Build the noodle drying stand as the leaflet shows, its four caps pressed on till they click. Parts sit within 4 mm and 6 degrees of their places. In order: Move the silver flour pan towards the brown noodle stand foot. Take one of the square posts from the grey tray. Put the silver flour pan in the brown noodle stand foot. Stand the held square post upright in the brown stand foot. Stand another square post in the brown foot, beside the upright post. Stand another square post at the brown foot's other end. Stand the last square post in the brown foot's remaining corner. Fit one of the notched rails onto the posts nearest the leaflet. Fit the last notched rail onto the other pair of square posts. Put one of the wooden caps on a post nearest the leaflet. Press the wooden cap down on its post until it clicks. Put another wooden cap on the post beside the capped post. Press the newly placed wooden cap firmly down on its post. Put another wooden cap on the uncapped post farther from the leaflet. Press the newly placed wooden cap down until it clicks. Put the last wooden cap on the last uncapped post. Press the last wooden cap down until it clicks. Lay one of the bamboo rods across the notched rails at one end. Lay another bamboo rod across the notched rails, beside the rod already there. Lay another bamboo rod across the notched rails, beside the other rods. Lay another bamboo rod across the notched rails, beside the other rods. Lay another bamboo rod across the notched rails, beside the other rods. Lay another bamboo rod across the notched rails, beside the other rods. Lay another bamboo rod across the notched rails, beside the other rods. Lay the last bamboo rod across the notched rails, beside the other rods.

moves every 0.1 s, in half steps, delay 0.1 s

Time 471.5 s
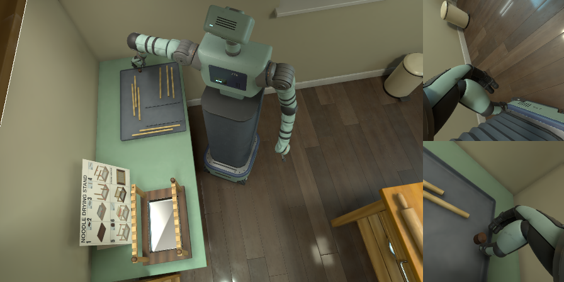C565 R349863559500600500402500521031t513518605i518561605m503562605e382761515 L587936425461591510420472447030t513482604i517439605m503440605e586825444

R500506498
R496516496
R496522496
R498524496
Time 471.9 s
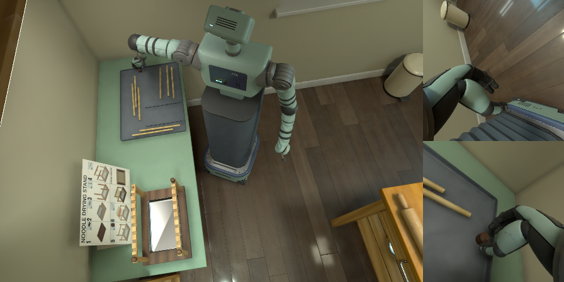C565 R349866559500600500402500521031t513518605i518561605m503562605e383763515 L587936425461591510420472447030t513482604i517439605m503440605e586825444

R500522498
R502516498
R502506498
hold
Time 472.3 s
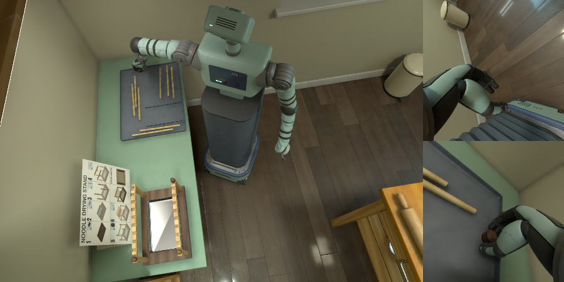C565 R348871559500600500402500521031t513518605i518561605m503562605e384769515 L587936425461591510420472447030t513482604i517439605m503440605e586825444

hold
Rt501508500i500494500m500494500
Rt501509500i500491500m500492500
hold
Rm500496500
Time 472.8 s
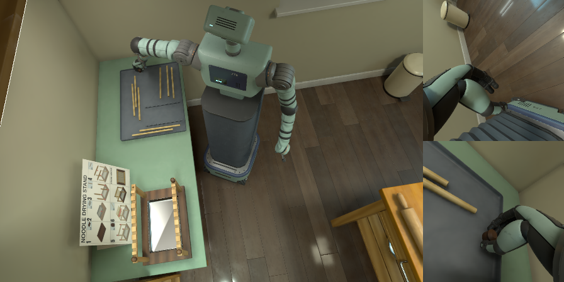C565 R348871559500600500402500521019t514524605i518555605m503556605e384769515 L587936425461592510420472447030t513482604i517439605m503440605e586825444

Rt500503500i500496500
Rt500505499i500494499
Rt500506499i500492499
Rt500508498i499491498
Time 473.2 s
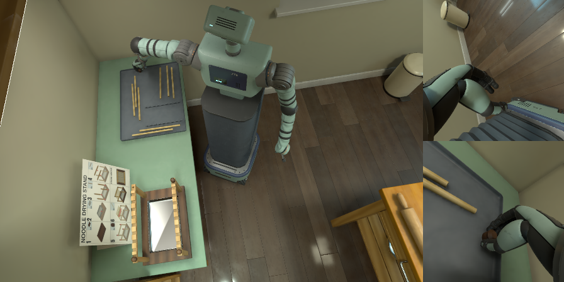C565 R348871559500600500402500521016t513525605i518553606m503554605e384769515 L587936425461591510420472447030t513482604i517439605m503440605e586825444

Rt500509497i499491497
Rt500509497i499494497
hold
Rt499495502i500507502
